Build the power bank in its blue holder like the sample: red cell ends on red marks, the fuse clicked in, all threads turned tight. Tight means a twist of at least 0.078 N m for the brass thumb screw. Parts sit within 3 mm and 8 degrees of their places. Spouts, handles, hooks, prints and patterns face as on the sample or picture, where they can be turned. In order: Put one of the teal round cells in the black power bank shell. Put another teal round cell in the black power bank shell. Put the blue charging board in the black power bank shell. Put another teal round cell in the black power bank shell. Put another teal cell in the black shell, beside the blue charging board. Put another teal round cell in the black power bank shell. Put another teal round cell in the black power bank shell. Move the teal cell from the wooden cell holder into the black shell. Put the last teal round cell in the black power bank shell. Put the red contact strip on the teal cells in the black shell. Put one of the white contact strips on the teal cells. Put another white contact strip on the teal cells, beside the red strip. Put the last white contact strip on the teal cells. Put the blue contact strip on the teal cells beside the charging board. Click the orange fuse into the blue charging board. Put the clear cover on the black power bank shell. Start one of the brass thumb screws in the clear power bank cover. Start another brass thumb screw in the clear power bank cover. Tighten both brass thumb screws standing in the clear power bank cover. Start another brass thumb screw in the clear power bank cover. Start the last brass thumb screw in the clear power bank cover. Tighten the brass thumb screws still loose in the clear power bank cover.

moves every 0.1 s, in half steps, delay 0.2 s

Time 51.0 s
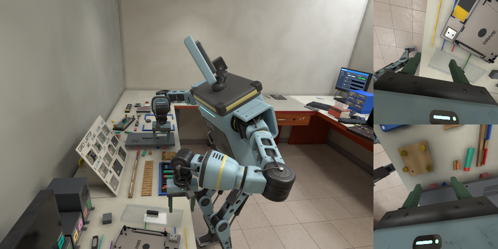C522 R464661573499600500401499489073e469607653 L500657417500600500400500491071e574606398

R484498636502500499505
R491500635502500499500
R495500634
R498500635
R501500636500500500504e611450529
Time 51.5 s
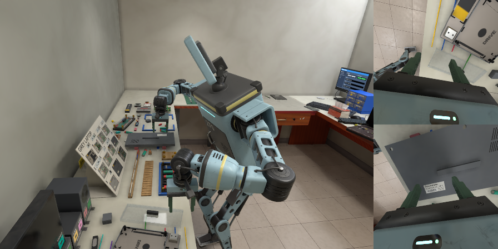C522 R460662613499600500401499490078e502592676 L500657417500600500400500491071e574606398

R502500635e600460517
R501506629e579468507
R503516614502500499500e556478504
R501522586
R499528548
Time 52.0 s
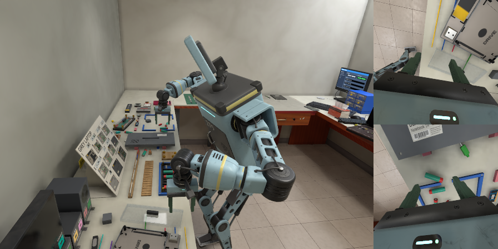C522 R462663648499600500400499490082e526581680 L500656417500600500400500491071e574606398

R500522521
R500510504
R500502500500502500500
hold
hold
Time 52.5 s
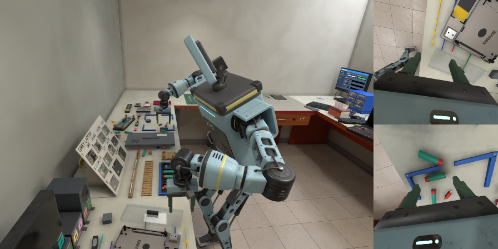C522 R462668655500600500400500490082e527581680 L500657417500600500400500491071e574606398

R500506500
R501514502500498500492
R503526501
R503536501
R501534502
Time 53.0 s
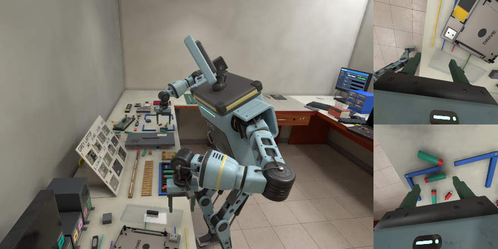C522 R462671655500600500400500490074e526581680 L500657417500600500400500491071e574606398

R501528502
R500520500
R500514500
R500508500
hold
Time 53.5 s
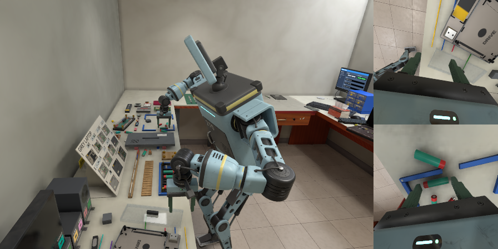C522 R462678655500600500400500490074e523582680 L500657417500600500400500491071e574606398

hold
hold
R500498500500500500487
hold
hold
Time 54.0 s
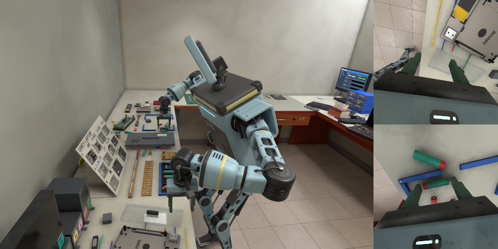C522 R462678656500600500400500490064e523582680 L500657417500600500400500491071e574606398

hold
R500494500
R500480500
R500462496e519498501
R500446487e521498500
R501440459e509498500
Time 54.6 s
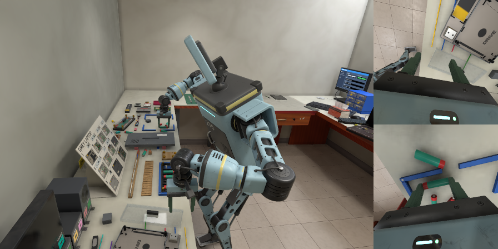C522 R462672655500600500400500490063e525581680 L500657417500600500400500491071e574606398

R499444419e487506500
R497460388
R495482373
R497496368
R499500367499498498500
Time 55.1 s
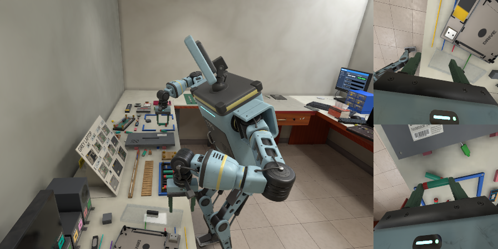C522 R461662628500600500400500490063e517584680 L500657417500600500400500491071e574606398

R500500366
R502500365
R507500365
R514502365e381554414
R521500366e388550397
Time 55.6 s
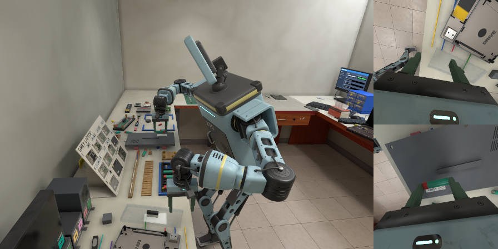C522 R461661595500600501401500489063e485600668 L500657417500600500400500491071e574606398

R526498368497500499500e400546386
R532500369
R536500372
R540500372
R542500371
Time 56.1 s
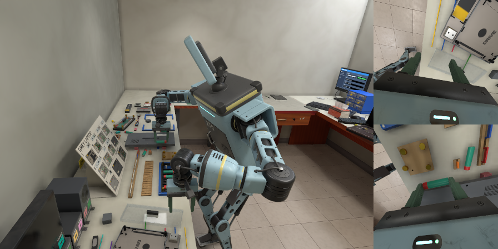C522 R467661559500600500401500489063e459613636 L500657417500600500400500491071e574606398

R540500372499500498500e471518352
R540502372e485512354
R539510379e499514367
R536524394e510520388
R525532423e514518424
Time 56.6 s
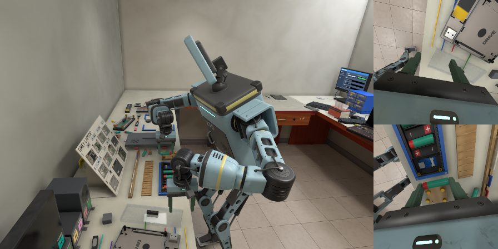C522 R478663525500600501401500489063e451618596 L500657417500600500400500491071e574606398

R512534459
R503526485
hold
hold
hold
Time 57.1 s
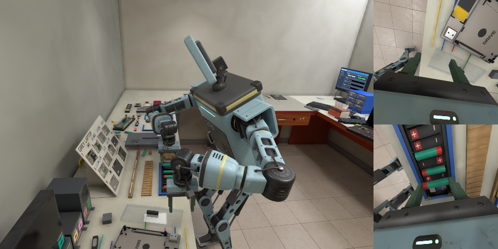C522 R481670513500600500401500489063e453622585 L500657417500600500400500491071e574606398

R500508500
R503518501501500502500
R503528501
R500530500
R500526500
R500518500
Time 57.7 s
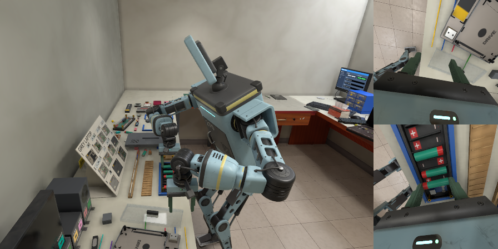C522 R481674513499600500401499489063e454624585 L500657417500600500400500491071e574606398

R500510500
hold
hold
R500502500502500499509
hold
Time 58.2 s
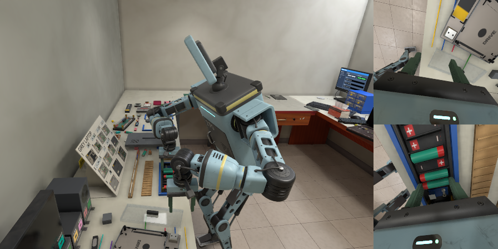C522 R481677513499600500401499489063e455626585 L500657417500600500400500491071e574606398

hold
hold
R498494501
R498482501
R497464506
R495446516500502500500
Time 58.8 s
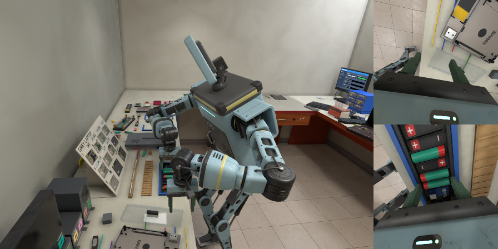C522 R481676514499600501401499489072e454625585 L500657417500600500400500491071e574606398

R487440543501506502500
R474448582501512502500
R465466612500514500500
R461484626500516500500e500478639
R460496628500518500500e514476645
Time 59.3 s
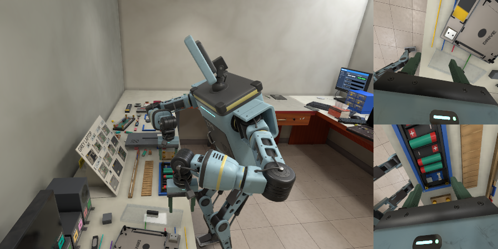C522 R477663526498600501400499495072e451619601 L500657417500600500400500491071e574606398

R460500628500518500500
R462502627502516499500
R464502626503516501500
R464500628503518501500
R469500628500518500500
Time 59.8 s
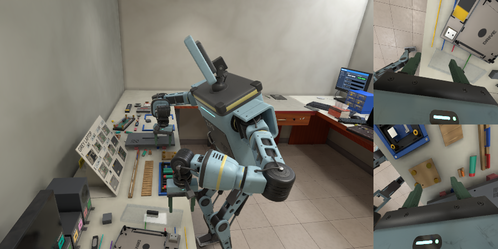C522 R466662565499600501401499513072e462612641 L500657417500600500400500491071e574606398

R474500630500518500505
R482500630502518499500
R487500632502518499500
R492500634500516500500
R499500632500516500505e620436554
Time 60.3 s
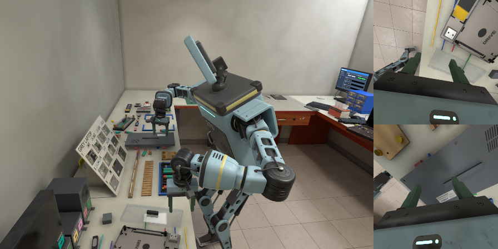C522 R461662597500600501404500528077e490597671 L500657417500600500400500491071e574606398

R503502632500518500500e615444536
R503508623500518500500e602454525
R503516612500514500500e576464511
R500520584500510500500e548476506
R501526547500506500500
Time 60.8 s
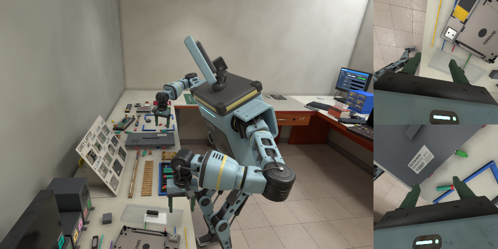C522 R462664635500600499410500544082e519583680 L500657417500600500400500491071e574606398

R501522518
R500510504
hold
R500500500
hold
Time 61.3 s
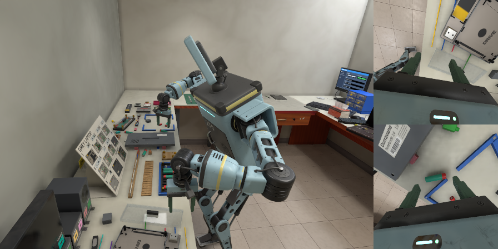C522 R463668642500600499411500546082e522582680 L500657417500600500400500491071e574606398

R500504500
R500508500
R501518502500502500492
R503532501
R503536501
R500530500
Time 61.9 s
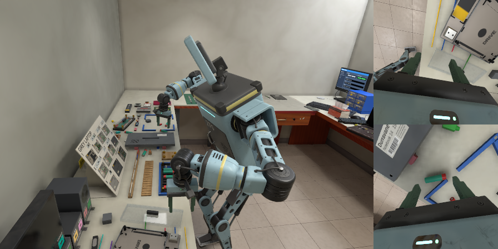C522 R463671642500600500412500547074e520582680 L500657417500600500400500491071e574606398

R500524500
R500518500
R500510500
R500504500
hold
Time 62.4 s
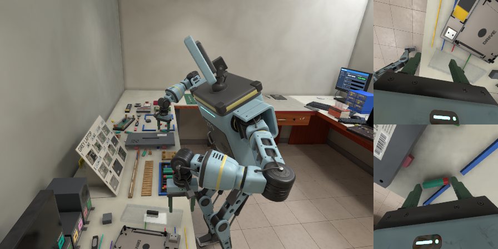C522 R463678642500600500412500547074e517583680 L500657417500600500400500491071e574606398

hold
R500500500500500500487
hold
hold
hold
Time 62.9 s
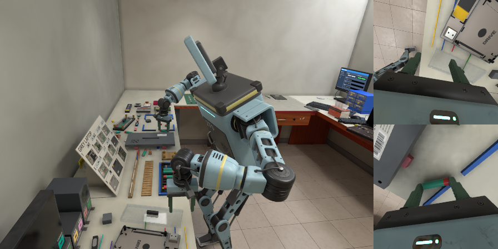C522 R463678642500600500412500547063e517583680 L500657417500600500400500491071e574606398

R500498500
R500486500
R500472500
R501456493
R499444478502498499500e514500504
R498442442502492499500e489514501
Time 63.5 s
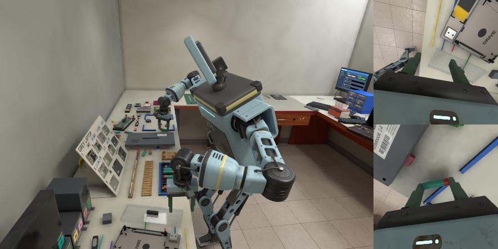C522 R463672641500600499412500547063e520582680 L500657417500600500400500491071e574606398

R496450404500488500500
R496472382500486500500
R494488371500486500500
R497498368500484500500
R501500368499484498500
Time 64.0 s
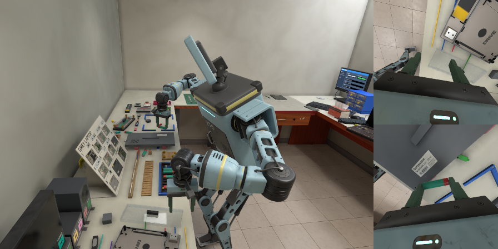C522 R461662612500600501407500536063e504590677 L500657417500600500400500491071e574606398

R507502369499484498500
R511500369498484501500e386558411
R519500367498484501500e391550395
R523500370500484500500
R529500373499484498500
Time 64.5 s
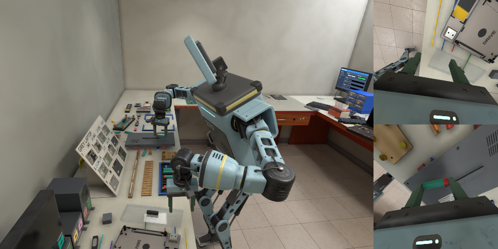C522 R463662579500600500403500522063e472607656 L500657417500600500400500491071e574606398

R536500372497484499500
R536500374497484499500
R538500373499484498500e455520356
R537498371500484500500
R537498371500482500500
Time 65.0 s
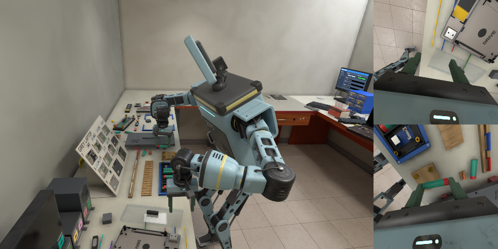C522 R472662541500600501400500506063e453617619 L500657417500600500400500491071e574606398

R538500373497482499500
R537506375497484499500
R532518390497486499500
R526530409500488500500
R517534443500492500500
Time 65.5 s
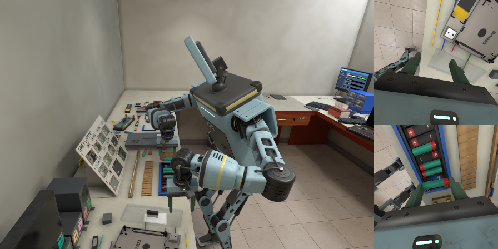C522 R480663511500600500400500492063e453619582 L500657417500600500400500491071e574606398

R508530473
R501520493
hold
hold
hold
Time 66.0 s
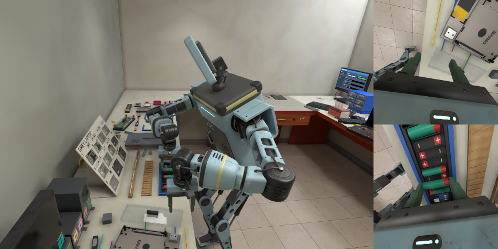C522 R482670503500600501401500489063e456622574 L500657417500600500400500491071e574606398

R500508500498500501500
R497516499499500503500
R497526499502500504500
R497530499
R500526500
R500516500
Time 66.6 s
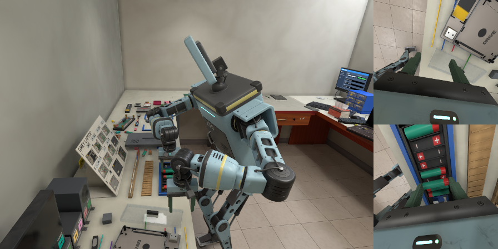C522 R482674502498600501401498489063e457624574 L500657417500600500400500491071e574606398

R500508500e498496501
hold
hold
hold
R500500500500500500508
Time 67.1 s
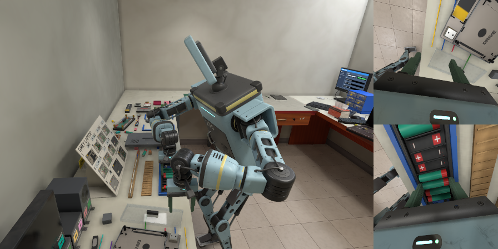C522 R482677503498600501401498489063e457624575 L500657417500600500400500491071e574606398

hold
hold
hold
R500494500
R500482500
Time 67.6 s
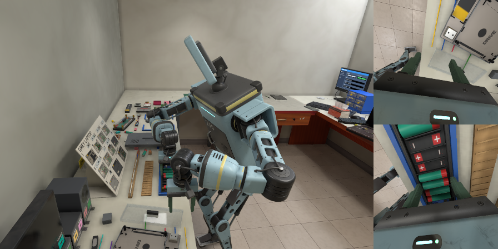C522 R482677503498600501401498489071e457624575 L500657417500600500400500491071e574606398

R497462506500502500500
R494446519500506500500
R486442546500514500500
R475450584501524502500e474476578
R467468611501532502500e470462609
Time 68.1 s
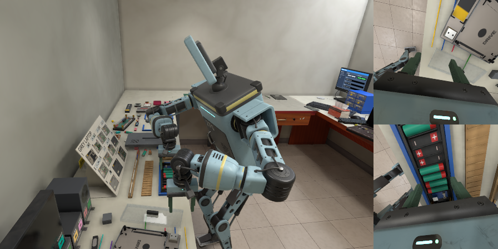C522 R480666507498600501400498494071e454620579 L500657417500600500400500491071e574606398

R464484624502538499500e477466630
R464496628501540497500e495482639
R463500629502540499500
R463502629502540499500
R462502627502540499500
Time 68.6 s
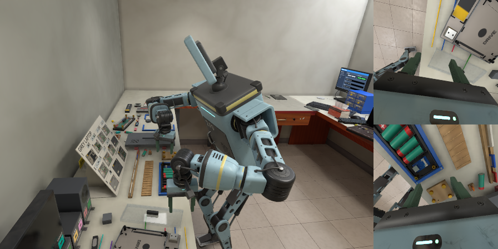C522 R470661544498600501405498532071e451613614 L500657417500600500400500491071e574606398

R463502629503540501500
R463500629501538502500
R467500629500538500504e581458629
R472500629502540499500
R479500629502540499500
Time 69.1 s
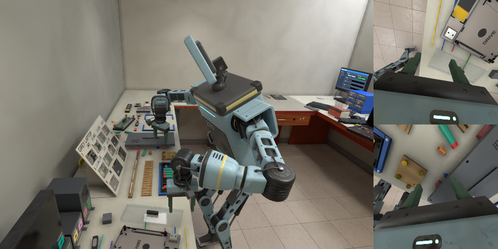C522 R462662579499600502424498565075e468607652 L500657417500600500400500491071e574606398

R484500631500540500500
R492500634501540502500
R499500632500538500500
R505500631500538500504
R508500632500540500500e616452535
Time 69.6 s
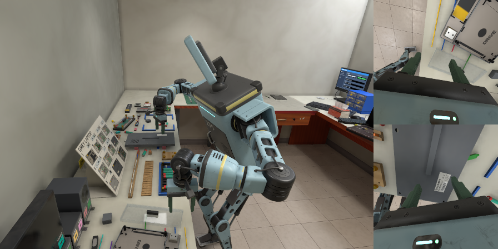C522 R460662612500600501450499587075e500593675 L500657417500600500400500491071e574606398

R510498633500540500500e610462523
R509498631500538500500e598466513
R508500632500538500503e582468504
R509502631500538500500e568476500
R508508625501536502500e554484498
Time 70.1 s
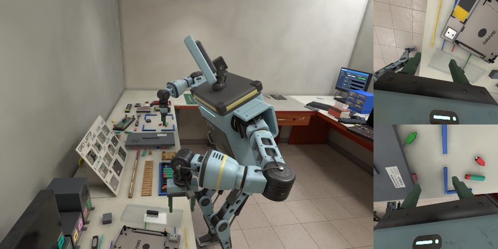C522 R463662648500600500485500599082e528581681 L500657417500600500400500491071e574606398

R507516610501534502500e531496499
R505524581500526500500
R501528545500514500500
R501522520
R501510506
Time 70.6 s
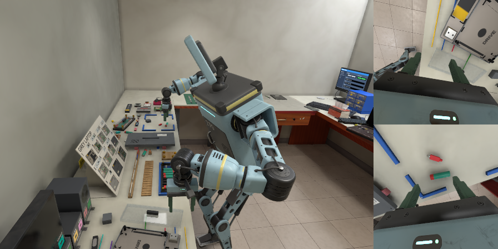C522 R465667674500600500512500599082e535580680 L500657417500600500400500491071e574606398

hold
hold
hold
R500506500
R502514499500500500492
R503526501
